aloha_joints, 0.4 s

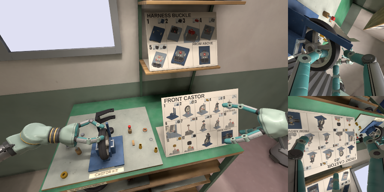R joints 22 59 9 120 -121 106 93, 446 -322 238, 44 56 -70, -11 81 58, 142, tips 0 -82 147, 71 41 147, -71 41 147. L joints 20 70 -35 111 -52 49 -38, 431 215 161, 28 -92 -26, 84 10 53, 46, tips 0 31 147, 27 -16 147, -27 -16 147. Torso joints 424. Base. Camera 112 5 614, 80 5 -59, 6 -100 0
[0.348, 1.216, -0.612, 1.932, -0.908, 0.856, -0.659, 0.33, 0.000, 0.031, 0.147, 0.027, -0.016, 0.147, -0.027, -0.016, 0.147, 0.376, 1.027, 0.148, 2.095, -2.112, 1.853, 1.629, 1.00, 0.000, -0.082, 0.147, 0.071, 0.041, 0.147, -0.071, 0.041, 0.147, 0.424, 0.000, 0.000, 0.000]

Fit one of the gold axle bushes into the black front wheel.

[0.465, 1.419, -0.619, 2.021, -1.063, 0.895, -0.402, 0.32, 0.000, 0.031, 0.147, 0.027, -0.015, 0.147, -0.028, -0.016, 0.146, 0.376, 1.027, 0.149, 2.094, -2.111, 1.853, 1.628, 1.00, 0.000, -0.082, 0.147, 0.071, 0.041, 0.147, -0.071, 0.041, 0.147, 0.424, 0.000, 0.000, 0.000]
